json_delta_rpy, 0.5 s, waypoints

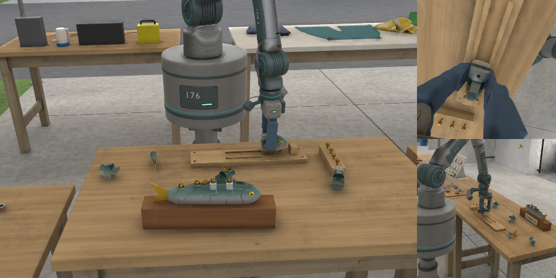R 426 265 55, 0 -1 -100, -98 -21 1, 32. Base. Camera 1603 261 631, -89 -14 -44, -14 99 -2

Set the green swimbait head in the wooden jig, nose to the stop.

{"arm": {"position": {"x": -1.0, "y": 5.6, "z": -14.3}, "rotation": {"roll": 0.4, "pitch": -0.2, "yaw": 0.5}, "grip": 0.28}, "base": {"forward": 0.0, "left": 0.1, "turn_left": 0.0}}
